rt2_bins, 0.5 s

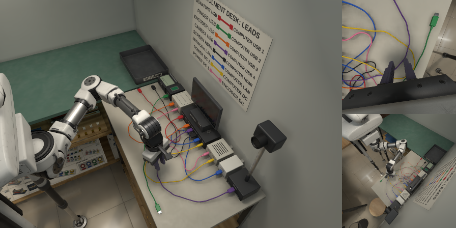R 636 -127 73, 7 -15 -99, -90 -44 0, 26. Base. Camera 444 -601 976, 30 59 -75, 89 -45 1

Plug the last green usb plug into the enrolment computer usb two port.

0 85 51 116 129 128 70 195 128 128 128
